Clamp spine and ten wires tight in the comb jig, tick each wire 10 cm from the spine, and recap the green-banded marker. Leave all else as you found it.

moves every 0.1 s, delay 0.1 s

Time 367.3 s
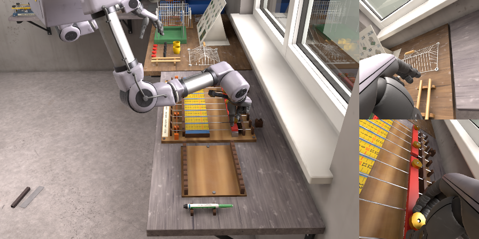C532 R550672526500600499525501597026t516525624i522566625m505567625r488542557l472539551e470617474 L462637674500600500415500448096t515512623i526395624m505394625r484394622l460398603e375611619

R501498500501445500500
R501499500501443500500
R500500500501444500500
R500499500500444500500r500500501l500500501
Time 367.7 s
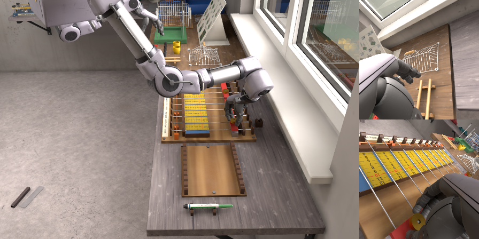C532 R550672526500600500447500585027t516525624i522567624m505566625r488542558l472539552e489609483 L462637674500600500415500448096t515512623i526395624m505394625r484394622l460398603e376611619

R500499501500446500500t500501500i500501501m500501501r500499503l500499503
R500499502500467500500
Rr500499504l500499504
Rr500499504
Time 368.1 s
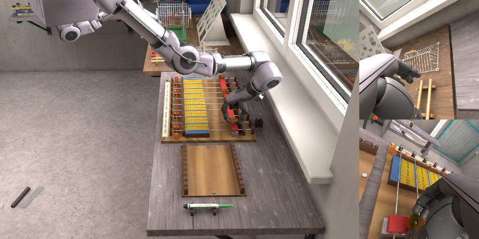C532 R550671527499600501408499539028t516525625i522568625m505567625r488541560l473538555e502598501 L462636674500600500415500448096t515512623i526395624m505394625r484394622l460398603e376611619

hold
Rr500500501l500500501
hold
hold
R501501499t499500500
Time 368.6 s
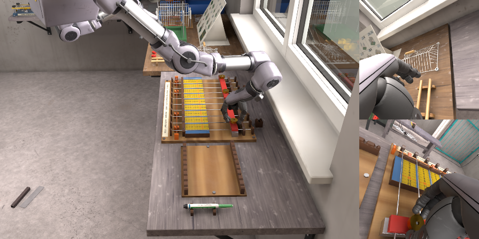C532 R550672526500600500408500539028t516525625i522568625m505567625r489540563l473538557e502598502 L462637674500600500415500448096t515512623i526395624m505394625r484394622l460398603e376611619

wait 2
Rr500500501l500500501
Ri500501500m500501500r500500502l500500502
R500500500500501500500t500504500i500496500m500496500r500500503
R500500500500504500500t501505499i500497499m500498499r500500502
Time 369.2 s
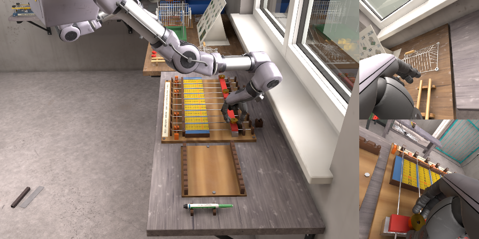C532 R551672526500600500408500539028t515525625i522568625m505568626r489540565l473538559e502598502 L462637674500600500415500448096t515512623i526395624m505394625r484394622l460398603e376611619

R500500500500511500500t501515496i499492498m500493497r500500499l500500499
R500500500500521500500t502519494i499491497m500491496r500500497l500500497
R500500500500534500500m500492497
R500500500500545499500t502519494i499491498m500491497r500500497
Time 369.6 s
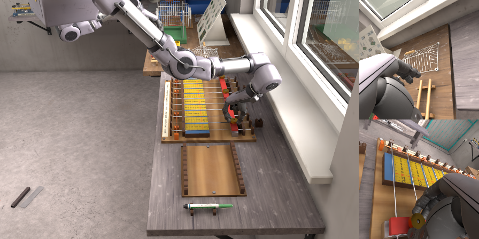C532 R551672526500600499420500560020t515530624i522564625m505565624r489541564l473538557e500601498 L462637674500600500415500448096t515512623i526395624m505394625r484394622l460398603e376611619

R500500500500552499500t503520493i499490497m500490496r500500497l500500498
R499500500501555500500l500500498
R500500500501556500500t503519494i499491497m500490497r500500497l500500498
R500500500501556499500t503518495m500491497l500501498
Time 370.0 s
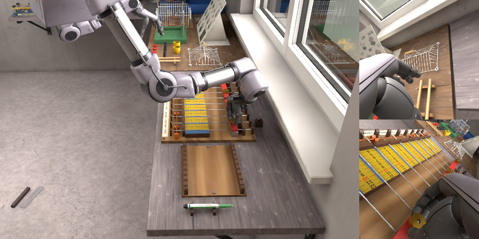C532 R550672526499600499484501599019t515530624i522564625m505565624r489541561l473538555e485611479 L462637674500600500415500448096t515512623i526395624m505394625r484394622l460398603e375611619

R500500500500556499500t502517495i499492498r500501497l500501498
R500500500500556499500t502516495i499493498m500492497l500501498
R500500499500554499500t502514496m500493497r500501498l500501498
R500500499499555499500t502512496i499493498r500501498
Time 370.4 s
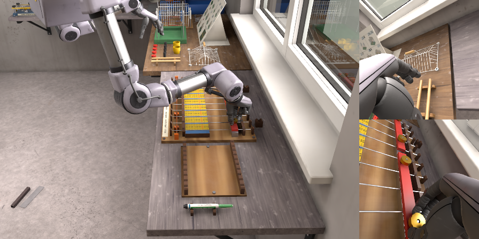C532 R550672526499600500562500578020t515530624i522564625m505565625r488541557l473539552e465618475 L462636674500600500415500448096t515512623i526395624m505394625r484394622l460398603e376611619

R500500499498555499500t501511497i499493498m500493498l500501499
R500500499498556499500r500501499
R500500499498556499500
R500500499498555499500
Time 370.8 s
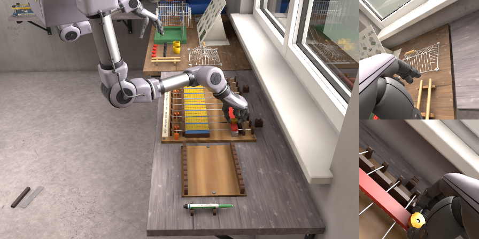C532 R550672527499600501600501508020t515530624i522565625m505565625r488543556l472540551e452621490 L462636674500600500415500448096t515512623i526395624m505394625r484394622l460398603e376611619

R500500499498555500500
R500500498499556500500
R499500498499556500500
R499500498499555500500
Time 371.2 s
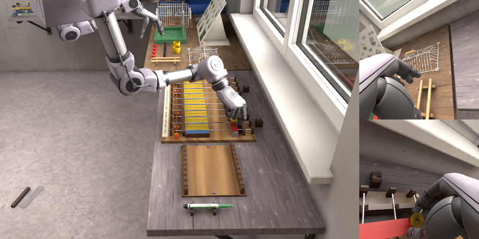C532 R551672527500600501573501432020t515529624i522564625m505564625r488543556l472540551e457618506 L462636674500600500415500448096t515512623i526395624m505394625r484394622l460398603e376611619

R499500499499555500500
R499500499499555501500t500511497i500495499m500495498
R499500499500556501500
R499500499500555501500
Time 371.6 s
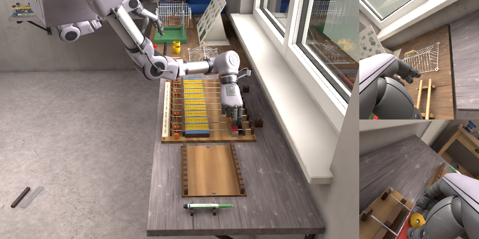C532 R551672526501600500499500400020t515529624i522564625m505564625r488543556l472540551e476609517 L462636674500600500415500448096t515512623i526395624m505394625r484394622l460398603e376611619

R498499499500542501500
R498499499500521501500t500511497m500496498
hold
Ri500496499m500496499
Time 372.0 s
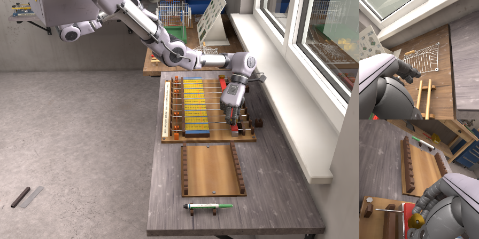C532 R551672526500600500452500412021t515528624i522564625m505564625r488543556l472540551e491599520 L462636674500600500415500448096t515512623i526395624m505394625r484394622l460398603e376611619

R498500500500500500500m500497499
hold
hold
R499500500500500500500
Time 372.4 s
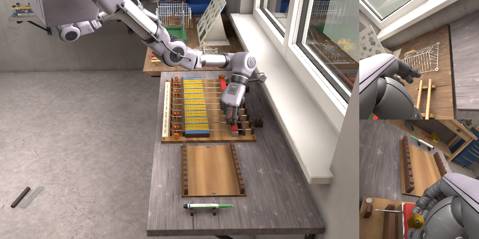C532 R551672526500600500451500413021t515528624i522564625m505564625r488543556l472540551e492599521 L462636674500600500415500448096t515512623i526395624m505394625r484394622l460398603e376611619

hold
hold
hold
R499500500500496500500t500507498i500498499m500498499
R498500500500491500500t500501500i500499500m500499500
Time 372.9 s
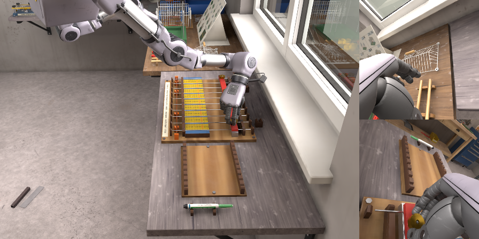C532 R551672526500600500451500413021t515528624i522564625m505564625r488543556l472540551e492599521 L462636674500600500415500448096t515512623i526395624m505394625r484394622l460398603e376611619

R498500500500482500500t500499500i500501500m500501500
R499500499500472500500
R499501500500458500500t499500500i500501500m500502500
R499501500500448500500t499500500i500502500m500502500
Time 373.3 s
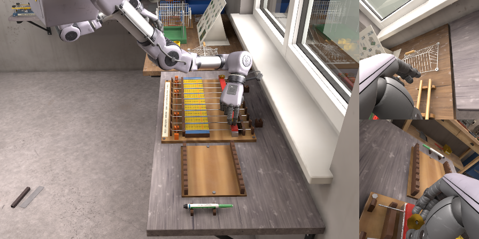C532 R551672526500600500473500404024t516526625i522564625m505565625r488543556l472540551e486603520 L462636674500600500415500448096t515512623i526395624m505394625r484394622l460398603e376611619

R498501499500444499500t499499500i500502500m500502500
R499500500500443499500
R500499500500444499500
R501499500500442499500
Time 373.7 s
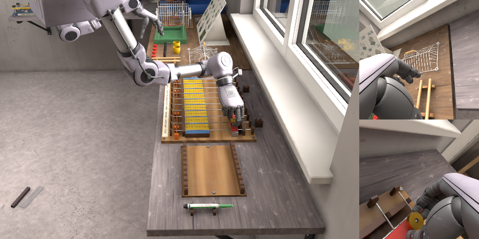C532 R550672526499600500548501412027t514525625i522567625m505567625r488543556l472540551e466614512 L462637674500600500415500448096t515512623i526395624m505394625r484394622l460398603e376611619

R500499499500443499500
R500498499500444498500
R500498500501443498500
R500498499501444499500
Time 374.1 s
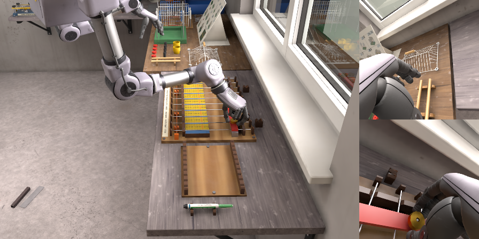C532 R551672526498600500597502477027t514525625i522567625m505567625r488543556l472540551e453620499 L462637674500600500415500448096t515512623i526395624m505394625r484394622l460398603e376611619

R500497499500444499500i500501500r500499502l500499501
R500498500501444498500
R500498500501443499500i500499500
R500498500501443499500i500498500m500501500r500499502l500500502
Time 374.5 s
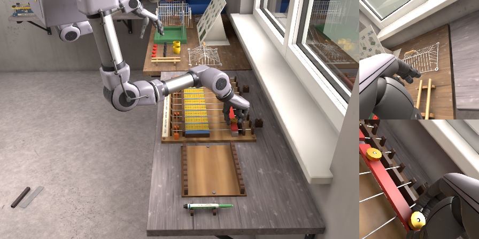C532 R550672526499600499583501555028t514525625i522569626m505567625r488542557l472539552e457620482 L462636674500600500415500448096t515512623i526395624m505394625r484394622l460398603e376611619

R498499501501443500500l500500502
R498499500501443500500t501501500r500500502l500499502
R501499499501444500500r500500502l500499502
R501499500501445499500r500500502
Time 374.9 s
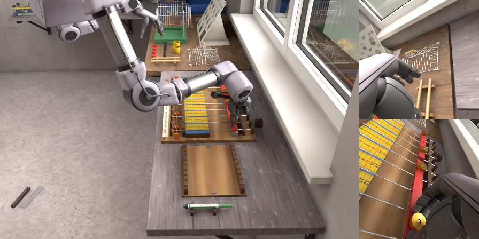C532 R550672526499600499514501599028t514525625i522567625m505568625r488541559l473539554e475615474 L462637674500600500415500448096t515512623i526395624m505394625r484394622l460398603e375611619

R500499500501443499500r500499503l500500502
R500499500501443500500l500500502
R501499501500444500500i500501500r500499503l500499503
R501499502500447500500r500500503
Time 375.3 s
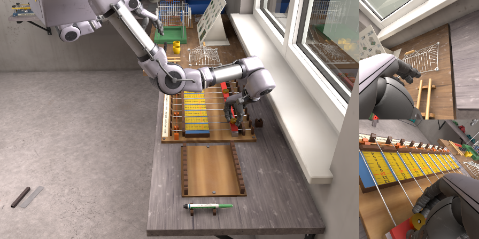C532 R550672526500600500438500578027t515525625i522567626m505568625r489540562l473538556e494607488 L462637674500600500415500448096t515512623i526395624m505394625r484394622l460398603e376611619

R500499502500466500500l500500502
R499499500499486500500r500500502
Rl500500501
hold
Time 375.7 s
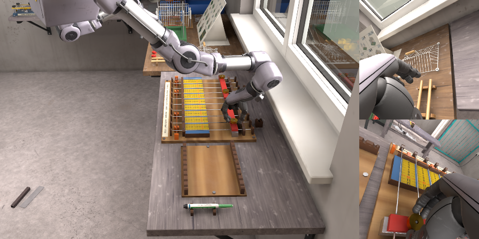C532 R550672526499600500408499539028t515525625i522568626m505568625r489540565l473538559e502598502 L462636674500600500415500448096t515512623i526395624m505394625r484394622l460398603e376611619

Rt500502500i500497500m500499501
R501500500500503500500t500505500i500495500m500496501
R501500500500508500500t500502500i500499500m500501500
R500501500500517499500t500508498i500497499m500498498r500500499l500500499
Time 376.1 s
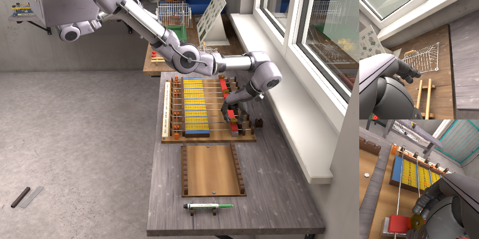C532 R550672526500600500408500540025t515526625i522566626m505567626r489540566l473538559e502598502 L462637674500600500415500448096t515512623i526395624m505394625r484394622l460398603e376611619

R499501500500527499500t500509497m500498498r500500497l500500497
R499501499500540500500i500496499
R500501500501550500500t502514496i500494498m500495498r500500497
R499500500501554500500t503519494i499490497m500492497r500500497l500500498
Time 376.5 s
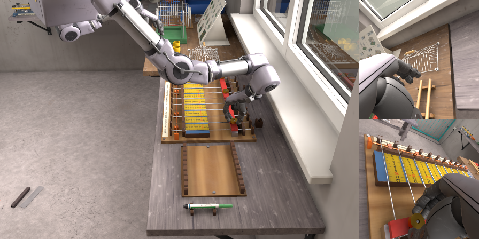C532 R551672526500600499431501572021t514529624i522565625m505566624r489540563l473538557e495605491 L462636674500600500415500448096t515512623i526395624m505394625r484394622l460398603e376611619

R499500500501555499500t504521493i499489497m500491497l500500498
R500500500501555499500t504522492i499488496m500489496r500500497l500500498
R500500500501555499500t504521493r500501497l500501498
R500500500500556499500l500501498
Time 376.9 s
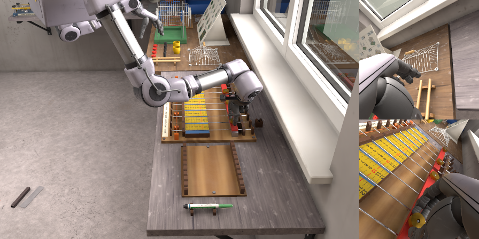C532 R550672526500600499504501600019t514531624i522565625m505565624r489540560l473538555e478614474 L462637674500600500415500448096t515512623i526395624m505394625r484394622l460398603e375611619

R500500500500555499500t503519494i499489497m500491497r500501498l500501498
R500500500500556499500t503518494i499490497r500501498l500501498
R500500499499556499500t503517494m500492497
R500500499499555499500t503516495i499490497r500501499l500501499
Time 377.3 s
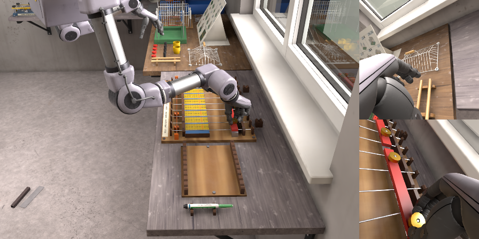C532 R550672526499600501577500564019t515531624i522565625m505565624r488541557l473539552e459620479 L462636674500600500415500448096t515512623i526395624m505394625r484394622l460398603e376611619

R500500499499556499500t502515495m500492497r500501499l500501499
R500500499498556499500t502514496
R500500499498555500500t501514496m500493498
R500500499499556500500
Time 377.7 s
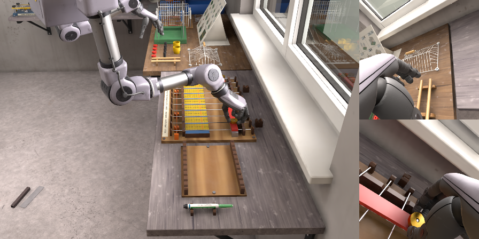C532 R550672526500600501599501487019t517531624i522565625m505565624r488543556l472540551e452620496 L462636674500600500415500448096t515512623i526395624m505394625r484394622l460398603e376611619

R500500499499556500500
R500500499499556500500t500515496i499491498m500494498
R500500498499554500500t500514496i499492498
R499500498499555501500m500495498
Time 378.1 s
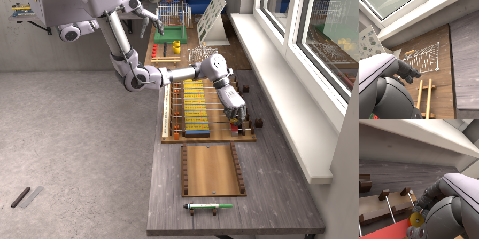C532 R551672527500600501557501418020t516530624i522565625m505564624r488543556l472540551e463615511 L462636674500600500415500448096t515512623i526395624m505394625r484394622l460398603e376611619

R499500498500555501500t500514496i499493498
R499500499500555501500t500513496i500494498m500496498
R499500499499552501500
R498499499499532501500t501512497
